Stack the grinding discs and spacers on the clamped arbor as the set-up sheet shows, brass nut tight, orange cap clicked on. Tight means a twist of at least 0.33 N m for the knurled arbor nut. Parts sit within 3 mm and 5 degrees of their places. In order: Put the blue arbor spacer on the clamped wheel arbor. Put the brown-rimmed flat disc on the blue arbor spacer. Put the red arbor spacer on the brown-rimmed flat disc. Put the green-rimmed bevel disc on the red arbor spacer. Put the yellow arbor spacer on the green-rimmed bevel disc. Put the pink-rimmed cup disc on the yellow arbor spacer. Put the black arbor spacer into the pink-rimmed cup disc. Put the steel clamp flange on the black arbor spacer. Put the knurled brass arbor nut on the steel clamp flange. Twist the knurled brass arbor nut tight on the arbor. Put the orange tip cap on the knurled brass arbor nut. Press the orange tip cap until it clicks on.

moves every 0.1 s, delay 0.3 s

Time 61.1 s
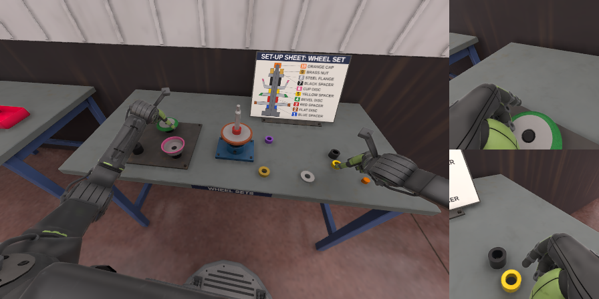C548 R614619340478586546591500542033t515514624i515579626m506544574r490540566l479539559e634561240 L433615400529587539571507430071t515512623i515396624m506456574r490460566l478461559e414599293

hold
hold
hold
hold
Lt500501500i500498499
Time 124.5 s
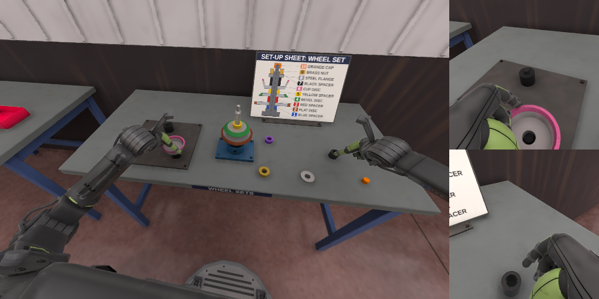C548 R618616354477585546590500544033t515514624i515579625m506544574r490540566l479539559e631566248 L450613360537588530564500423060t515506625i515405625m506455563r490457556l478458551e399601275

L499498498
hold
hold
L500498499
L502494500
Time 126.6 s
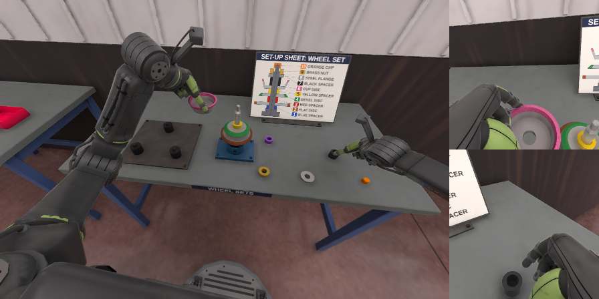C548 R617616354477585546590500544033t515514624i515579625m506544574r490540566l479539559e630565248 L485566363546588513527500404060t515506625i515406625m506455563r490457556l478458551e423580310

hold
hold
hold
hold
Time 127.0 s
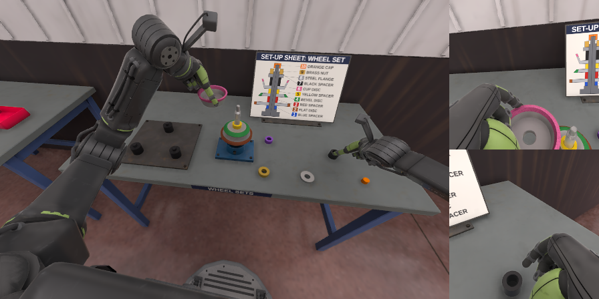C548 R617617354477585546590500544033t515514624i515579625m506544574r490540566l479539559e630565248 L492561364547588511523500403060t515506625i515406625m506455563r490457556l478458551e426575313

hold
L497499499
hold
hold
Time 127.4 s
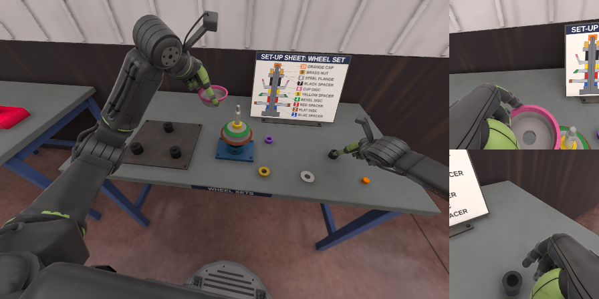C548 R617617354477585546590501544033t515514624i515579625m506544574r490540566l479539559e630565248 L492561364547588511523500403060t515506625i515406625m506455563r490457556l478458551e426575313

hold
R501503504 L505498500
R502509509 L512499502
R502516511 L522500505
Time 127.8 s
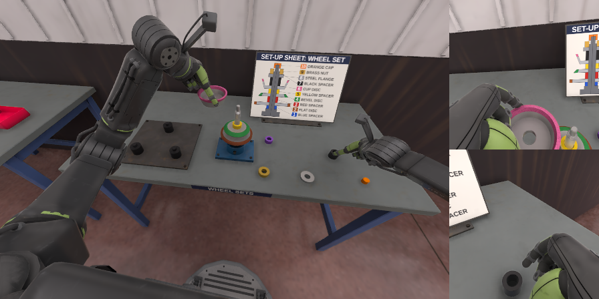C548 R617617354477585546590500544033t515514624i515579625m506544574r490540566l479539559e630565248 L491561364547588511523500403060t515506625i515406625m506455563r490457556l478458551e426575313

R502519510 L529500507
R501516506 L532502507
R499510503 L531505506
R499504500 L524510504
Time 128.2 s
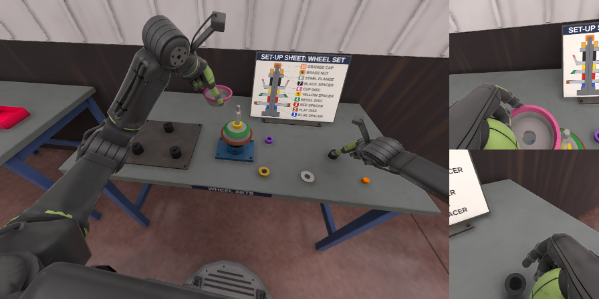C548 R618622358477586546590501544033t515514624i515579625m506544574r490540566l479539559e628568252 L499562366547588511523500403060t515506625i515406625m506455563r490457556l478458551e434574315

L515513502
L505515501
R498498499 L500514500
L498514499
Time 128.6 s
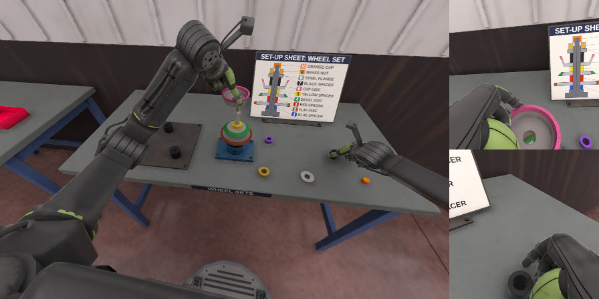C548 R618627359476585546590501544033t515514624i515579625m506544574r490540566l479539559e627570253 L510565369547588511523500403060t515506625i515406625m506455563r490457556l478458551e440574316

L499514498
L499517499t500487502
L499521499
L498524499e491513493
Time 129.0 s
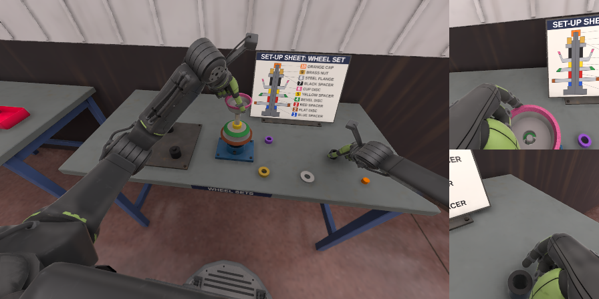C548 R618626359477585546590500544033t515514624i515579625m506544574r490540566l479539559e627570253 L512572369547588511523500403060t515506625i515406625m506455563r490457556l478458551e440578315

L498525499
L498518499
L499511499
hold
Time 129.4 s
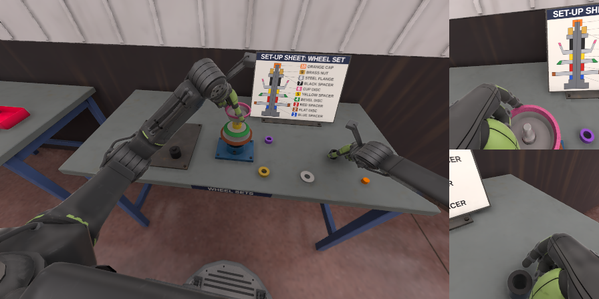C548 R618627359477585546590501544033t515514624i515579625m506544574r490540566l479539559e627570253 L512581369547588511523500403060t515506625i515406625m506455563r490457556l478458551e438583312

L499500499
hold
hold
Rt500512500i500488500 Lt500494501i500506501
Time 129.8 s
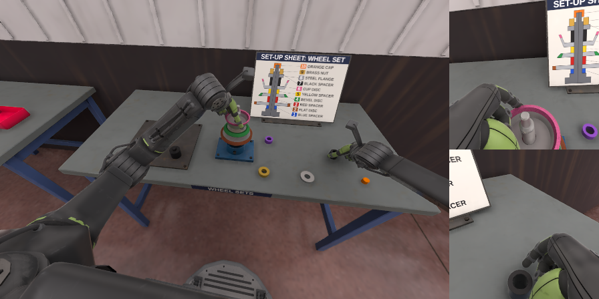C548 R618627359477585546590501544033t515514624i515579625m506544574r490540566l479539559e627570253 L512587369547588511524500403060t515506625i515406625m506455563r490457556l478458551e437587310

Lt499500500i500501500
Rt500502500i500498500 Lt500502500i500498500
Rt501506499i501495499m500500499r500500499l500500499 Lt500503499i500496500
Rt501508498i501492498m500500497r500500497l500500497 Lt500503499i500496500
Rt501510498i501491498l501500497 Lt500502499i500497500
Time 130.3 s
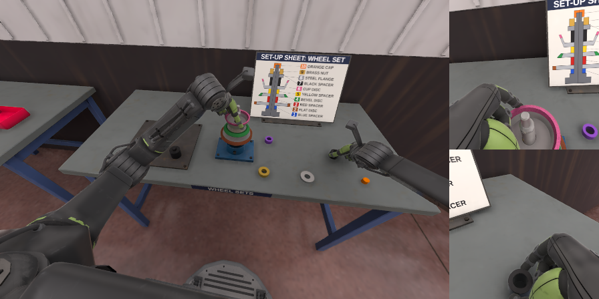C548 R618627359477585546590501544019t515523625i515570625m507544574r490540566l479539559e627570253 L512588369547588511524500403062t514508624i515405625m506455563r490457556l478458551e437587310

Rm500500497r500500497 Lt500499500i500496499m500501505r500501502l501502502
Rt500507499m500500497r500500497l501501498 Lm500502507r500502506l501502505
Rm500500497l500500498 Lm500501507r500501504l500501504
Rm500500497r500500497l500500498 Lm500500506r500503504l500501503
